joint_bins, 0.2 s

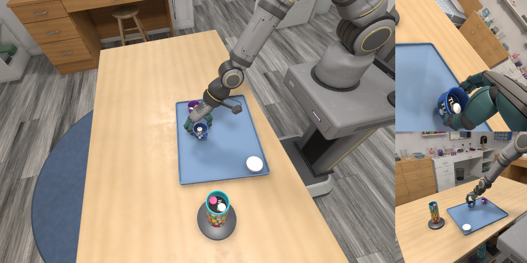R joints 9 38 11 112 9 -6 -18, 529 35 58, 0 0 -100, 99 10 0, 44, tips 13 10 105, 20 67 105, 5 66 105. Torso joints 552. Base. Camera 597 437 606, -8 -58 -81, -97 23 -6

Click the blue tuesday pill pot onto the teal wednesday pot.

86 110 99 126 142 147 135 93 128 128 128 128 128 128 128 128 128 128 128 128 128
